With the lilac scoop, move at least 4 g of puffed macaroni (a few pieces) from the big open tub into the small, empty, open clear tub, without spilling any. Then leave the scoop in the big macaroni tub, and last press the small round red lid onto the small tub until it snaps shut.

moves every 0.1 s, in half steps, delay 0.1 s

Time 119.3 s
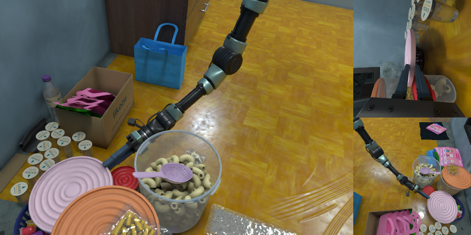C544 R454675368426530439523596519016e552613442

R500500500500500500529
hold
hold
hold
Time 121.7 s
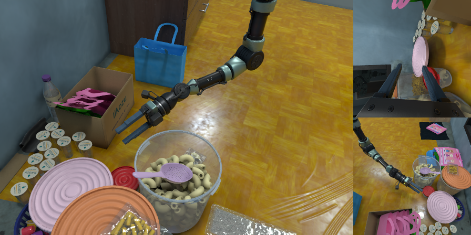C544 R466653384426530439523596519056e576617458

R511458517500500500500
R506478508
hold
hold
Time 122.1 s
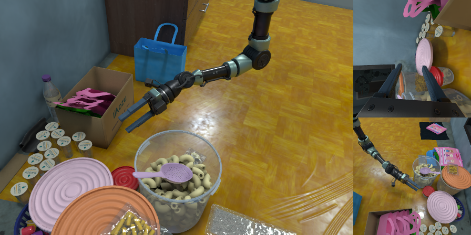C544 R468645388426530439523595519056e582616458

hold
hold
hold
hold
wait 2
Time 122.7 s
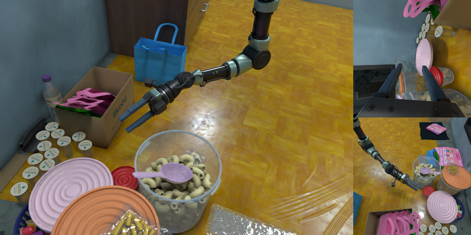C544 R468645388426530439523595519056e582616458

hold
hold
hold
hold
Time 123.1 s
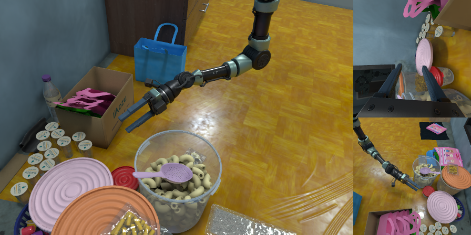C544 R468645388426530439523596519056e582616458

hold
hold
hold
hold
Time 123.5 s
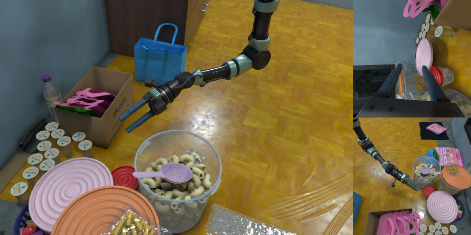C544 R468645388426530439523596519056e582616458

done
